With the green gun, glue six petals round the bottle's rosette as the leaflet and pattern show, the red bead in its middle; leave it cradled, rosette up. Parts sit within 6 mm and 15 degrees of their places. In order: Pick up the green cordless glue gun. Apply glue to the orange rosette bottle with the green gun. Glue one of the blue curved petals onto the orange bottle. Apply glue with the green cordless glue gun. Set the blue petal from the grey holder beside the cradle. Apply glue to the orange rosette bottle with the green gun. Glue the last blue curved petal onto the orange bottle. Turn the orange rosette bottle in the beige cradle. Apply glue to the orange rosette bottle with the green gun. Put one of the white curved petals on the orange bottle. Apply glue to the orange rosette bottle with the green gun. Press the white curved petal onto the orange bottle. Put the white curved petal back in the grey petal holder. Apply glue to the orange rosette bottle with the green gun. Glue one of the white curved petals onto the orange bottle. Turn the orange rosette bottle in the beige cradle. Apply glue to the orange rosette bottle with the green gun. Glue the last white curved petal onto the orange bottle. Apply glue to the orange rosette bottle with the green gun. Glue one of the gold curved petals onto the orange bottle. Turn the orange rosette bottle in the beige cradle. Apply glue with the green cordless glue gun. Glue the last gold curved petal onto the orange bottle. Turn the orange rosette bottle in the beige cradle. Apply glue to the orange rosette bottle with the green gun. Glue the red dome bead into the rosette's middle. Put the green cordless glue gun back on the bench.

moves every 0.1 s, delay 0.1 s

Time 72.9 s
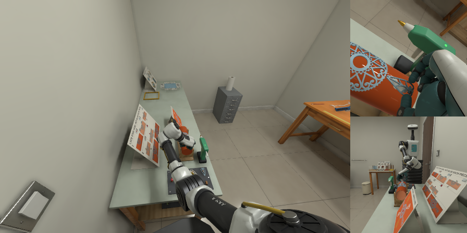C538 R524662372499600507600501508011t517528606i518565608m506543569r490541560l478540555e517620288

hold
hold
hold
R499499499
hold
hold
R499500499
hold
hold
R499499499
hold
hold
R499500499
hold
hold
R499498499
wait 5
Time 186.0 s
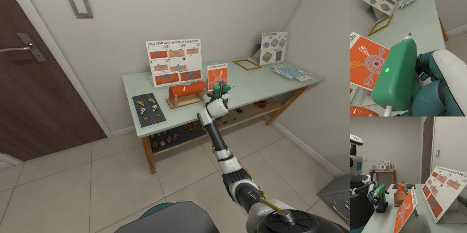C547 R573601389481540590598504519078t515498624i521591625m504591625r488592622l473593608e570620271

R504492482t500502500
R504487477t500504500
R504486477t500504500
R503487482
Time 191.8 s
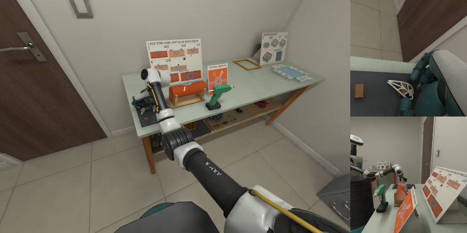C547 R465619368499600495401499512018t517524606i517570607m506544573r490540566l479539559e511589297

Rt500501500i500498500m500500499r500500499l500500499
Rt500499500i500500501m500500502r500500502l500500501
Rt501504501i501496501
R499499498i501495500
Rl501500501
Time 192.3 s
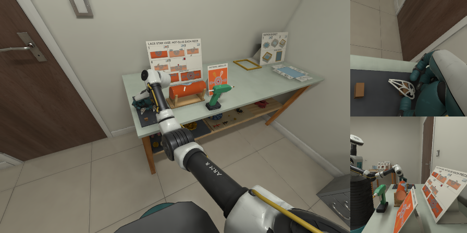C547 R465620368499600495401499512017t517524606i517569608m506544574r490540566l478539559e511590297

Rt500503500i500495500
Ri500498500
R500498499t500499499i500498499m500500499r500500499l500500499
Rt500500498m500500497r500500497l500500498
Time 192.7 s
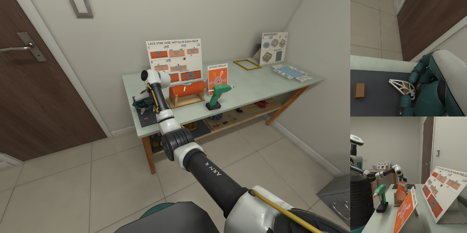C547 R465620368499600495401499512011t517528607i518565609m506544574r490541566l479539560e511590296

Rt500502498i501496498l500500497
Rt500503499i500497499m500500497r500500497
Rt500502500m500500497r500500497l500501498
Rl500501498
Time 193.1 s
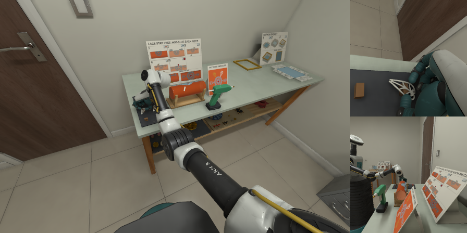C547 R465620368499600495401499512011t518528606i518564608m506544571r490540563l479539557e511590297

Rm500500498r500501498
R500495498
R501491498500501500500
R505481499498507499500
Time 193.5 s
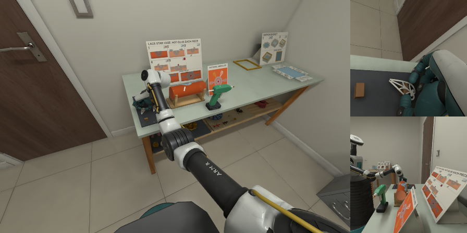C547 R465620368499600495401499512011t518528607i518564608m506544568r490541561l478540555e511590297

R512473499495514497500
R523466500491527495500
R531464502488538495500
R535466505487547497500
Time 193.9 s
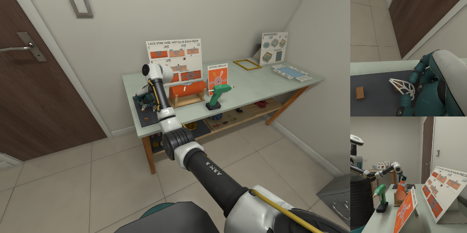C547 R470610368500599489405504531011t518528607i518564608m506544568r490541561l478540555e512590297

R536469509489551499500
R535473512491554502500
R534474514494554504500
R533475513496554506500
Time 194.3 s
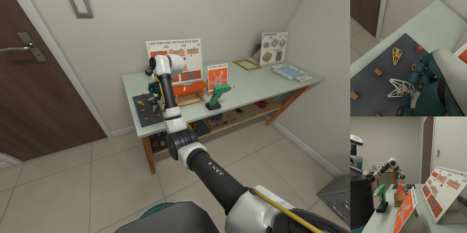C547 R484598371488597477445514583011t518528607i518564608m506544568r490541561l478540555e515592298

R533476511498553508500
R535479510499554509500
R534484509500554510500
R533491509500553511500
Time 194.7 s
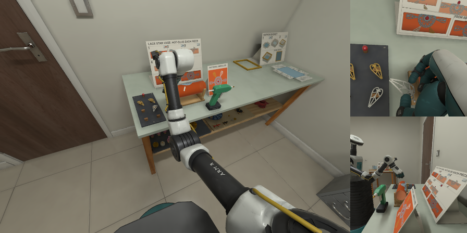C547 R497589376464593491514515598011t518528607i518564608m506544568r490541561l478540555e518594297

R532497508501554512500
R533502507502553513500
R531504506503552513500
R530507507506551512500
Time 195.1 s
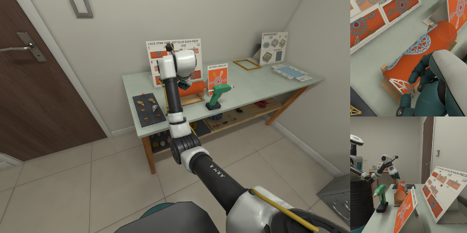C547 R510588381454585523574522564011t518528607i518564608m506544568r490541561l478540555e518596296

R528509508509548511500
R521513507511538508500
R515515506510528506500
R508513503507516503500
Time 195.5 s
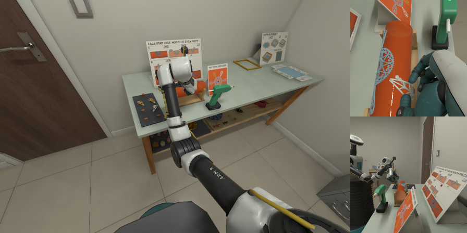C547 R522591386468574558594532512011t518528607i518564608m506544568r490541561l478540555e519600293

R503508501503507501500
R500504500
hold
hold
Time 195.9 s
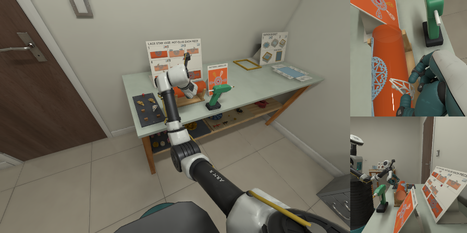C547 R524596387475570567594534500011t518528607i518564608m506544568r490541561l478540555e519602291

hold
R499499500499498500500
R498500501497496500500
R498501502496495499500
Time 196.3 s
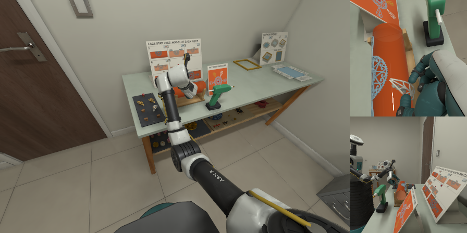C547 R524596388474571566594534501011t518528607i518564608m506544568r490541561l478540555e519602292

R497502503495494499500
R497502503
R498501502
R499500500500499500500
